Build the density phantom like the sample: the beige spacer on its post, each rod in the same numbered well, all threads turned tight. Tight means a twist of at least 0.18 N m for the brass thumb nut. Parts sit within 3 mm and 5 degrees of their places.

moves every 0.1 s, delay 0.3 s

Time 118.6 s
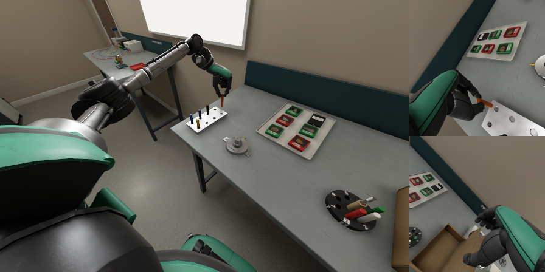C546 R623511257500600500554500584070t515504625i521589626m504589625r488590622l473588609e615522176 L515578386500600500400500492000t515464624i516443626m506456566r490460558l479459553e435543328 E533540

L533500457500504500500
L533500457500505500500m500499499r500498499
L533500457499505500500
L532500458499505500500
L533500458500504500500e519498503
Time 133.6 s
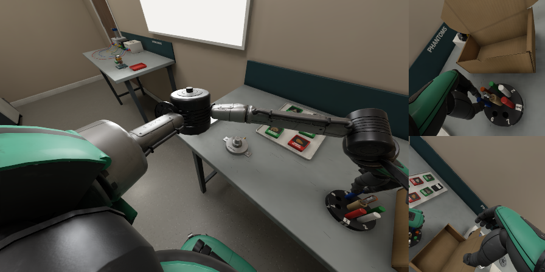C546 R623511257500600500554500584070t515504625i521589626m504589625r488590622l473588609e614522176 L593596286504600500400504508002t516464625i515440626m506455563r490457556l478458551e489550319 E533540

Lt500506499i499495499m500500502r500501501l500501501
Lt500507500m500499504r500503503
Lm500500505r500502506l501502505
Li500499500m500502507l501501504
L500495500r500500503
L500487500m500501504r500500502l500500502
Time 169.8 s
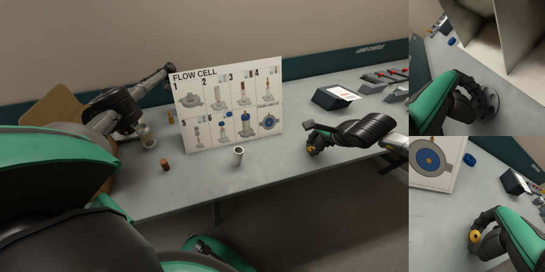C546 R592608330500600500539500592023t515528624i524565625m506565625r490540564l479539557e612546227 L479608402500600500400500508018t515470624i524437625m506437625r490460564l478461558e438550327 E533540

Rr500500497l500500498 Lm500508497r500500497l501499498
Rl500500498 Lt501484495r500500497l500500498
R500498500r500501497l500500498 L500498500l500500498
R500490500 L500490500r500499497l500500498e497493501
R500478500r500501498l500501498 L499479500500501499500
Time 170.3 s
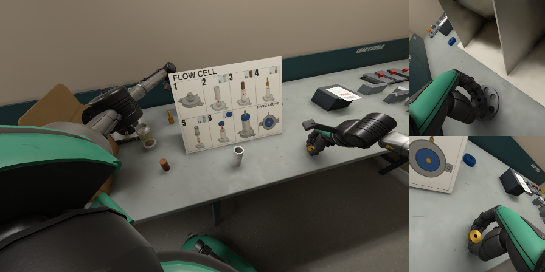C546 R592608330500600500539500592022t515528624i524565625m506565625r490540560l479540554e612546227 L479608402500600500400500508017t515470624i524437625m506438625r490460560l479460554e438550327 E533540

R500462500 L498467500500502499500l500499498
R500451499 L497459499500503500500
R500446499r499501499l500501499 L497455499500503500500r500499499
R499445499500501501500 L497455499500503500500
R498444500500503501500 L498456500500503500500
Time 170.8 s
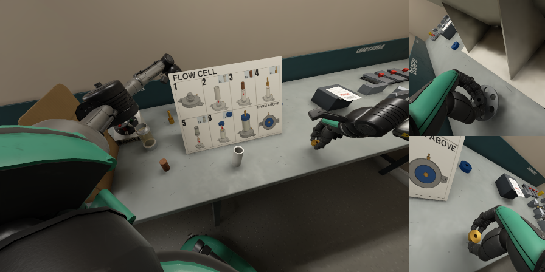C546 R593593330500600500539500592022t515528624i524565626m506565625r490541557l478541551e613540226 L479596402500600500401500510017t515470624i524437625m506438625r490459557l478459551e437545328 E533540

R497444499500505500500i498491497r500502499 L500456499t502484495r499498499l500499500
R497444499500506500500 L504453497500499501500
R497444499500507500500 L508449496500496501500e500478499
R496444498500507500500 L511447495500494500500e500477499
R496445498500506500500 L512448494500493500500
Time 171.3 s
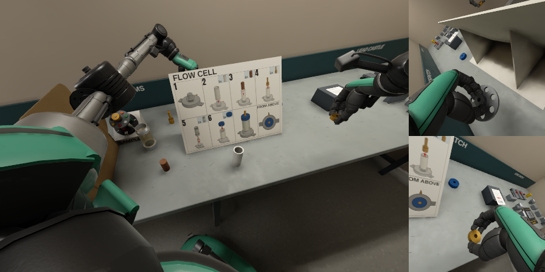C546 R591560330500600500546500589022t515528624i524565625m505565625r490543556l478542550e612528228 L479568402500600500401500512017t515470624i524437625m506438625r490457556l478458551e438535329 E533540

R496445498500506500500 L513448494500494500500
R497445499500507500500 L513448494499494500500
R497445499500507500500 L514448493499493500500
R496448498500506500500 L517450491500493500500
R497458498500504500500 L521453488500493500500
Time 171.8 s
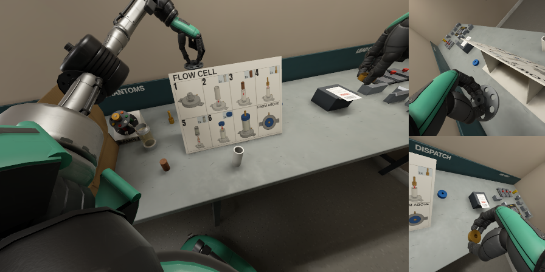C546 R589533329500600500555500583022t515528624i523565625m505565625r490543555l478542550e606515233 L486542399500600500400500501017t515470624i524437625m506438625r490457556l478458551e442522328 E533540

R498471499500503500500 L525456484500492501500
R500485499 L530460480500490501500e504484495
L534464478500489500500e501487495
L536469476500489500500
L537470474500490500500
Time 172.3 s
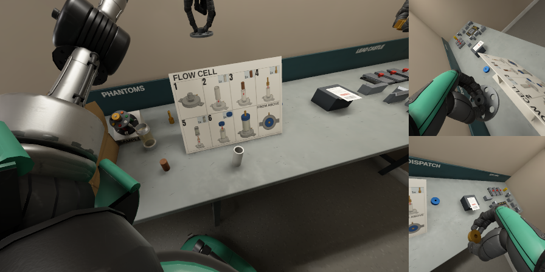C546 R588514328499600500561500579022t515528624i523565625m505565625r490543555l478542550e600505237 L498517392500600500401500486017t515470624i524437625m506438625r490457556l478458551e448511326 E533540

L537471474500490500500
L537471474500490499500
L537471474500490499500
L535473475500490500500
L527479481500492500500
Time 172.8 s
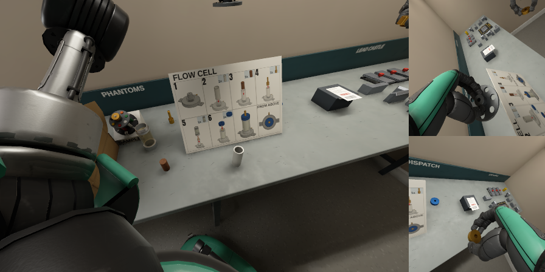C546 R588514328499600500561500579022t515528624i523565625m505565625r490543555l478542550e600505237 L521499378500600500406500465017t515470624i524437625m506438625r490457556l478458551e454504323 E533540

L518485487500494500500
Rt500516496m501493498 L509492493
hold
hold
hold
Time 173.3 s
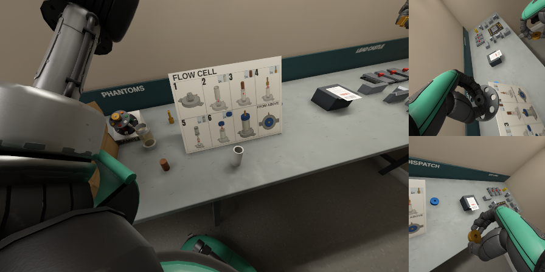C546 R588514328499600500561500579022t515528624i523565625m506565625r490543555l478542550e599505237 L532491370500600500411500455017t515470624i524437625m506438625r490457556l478458551e463497319 E533540

hold
B494503504
B484508510
B472514517
B462519523
